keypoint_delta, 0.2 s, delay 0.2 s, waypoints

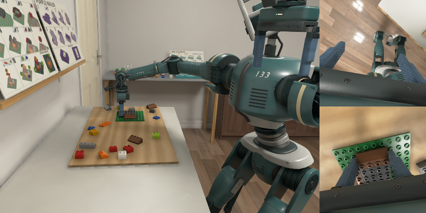R -205 469 1406, -1 100 1, -11 -2 99, 62. L 266 74 572, 0 100 0, -46 0 89, 110. Base. Camera 1310, 1 29 96, 100 -3 0

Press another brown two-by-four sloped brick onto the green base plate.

R500498500501500492499500508 L500500499 B500500500
